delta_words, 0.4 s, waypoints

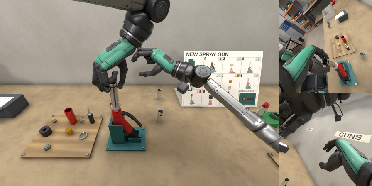R -3 199 446, -76 49 42, -43 -87 25, 45, tips 15 17 124, 23 77 125, 6 77 125, -10 40 66, -22 39 59. L -78 198 306, 1 100 -1, 96 -1 27, 23, tips 15 -28 124, 24 -66 126, 6 -66 125, -10 -40 66, -22 -39 60. Base. Head 0 22. Camera 1210, 0 59 81, 100 0 0

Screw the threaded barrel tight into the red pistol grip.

R near 1 open 1t500500500i500500500m500500500r500500501l501500500 L near 1 cw 18 close 5t500498500i500503500m500505500l500500500 B500500500
